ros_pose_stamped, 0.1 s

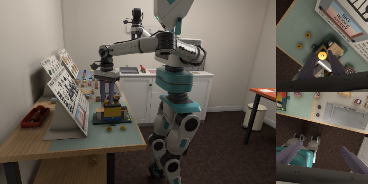R 262 -216 1196, 0 0 -100, 0 -100 0, 128. L 528 199 970, 0 1 -100, 73 -68 -1, 40. Base. Camera 655 1122 1327, -29 -91 -31, -96 29 5
right_pose: {position: {x: 0.2616, y: -0.2161, z: 1.1964}, orientation: {x: -1.000, y: 0.001, z: 0.000, w: 0.001}}
right_gripper: {position: 0.1280}
left_pose: {position: {x: 0.5284, y: 0.1994, z: 0.9704}, orientation: {x: -0.918, y: -0.397, z: 0.000, w: 0.005}}
left_gripper: {position: 0.0399}
base: {forward: 0.0000, left: 0.0000, turn_left: 0.000}

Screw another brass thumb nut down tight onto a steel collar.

right_pose: {position: {x: 0.2617, y: -0.2161, z: 1.1964}, orientation: {x: -1.000, y: 0.001, z: 0.000, w: 0.001}}
left_pose: {position: {x: 0.5283, y: 0.1998, z: 0.9703}, orientation: {x: -0.835, y: -0.550, z: -0.001, w: 0.003}}
left_gripper: {position: 0.0000}
